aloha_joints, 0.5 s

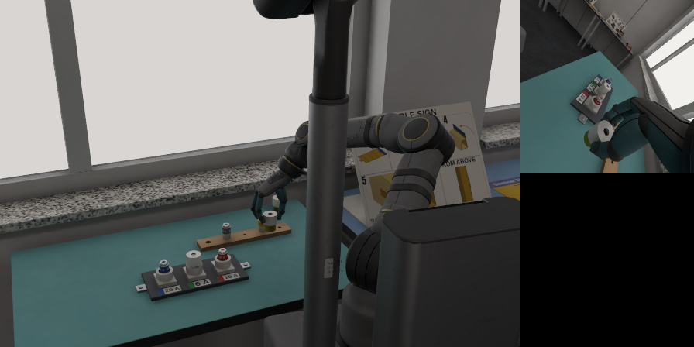R joints 55 49 74 99 -12 57 -75, 462 94 117, 0 0 -100, 0 100 0, 27, tips 13 18 104, 20 58 105, 5 57 106. Torso joints 493. Base. Camera -775 436 792, 89 -23 -40, -25 -97 -1
[0.964, 0.859, 1.297, 1.728, -0.212, 0.996, -1.315, 0.33, 0.013, 0.018, 0.104, 0.020, 0.058, 0.105, 0.005, 0.057, 0.106, 0.493, 0.000, 0.000, 0.000]

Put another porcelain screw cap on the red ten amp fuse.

[0.264, 1.143, 1.252, 1.159, -0.446, 1.703, -1.916, 0.15, 0.014, 0.032, 0.101, 0.019, 0.052, 0.104, 0.005, 0.051, 0.103, 0.493, 0.000, 0.000, 0.000]
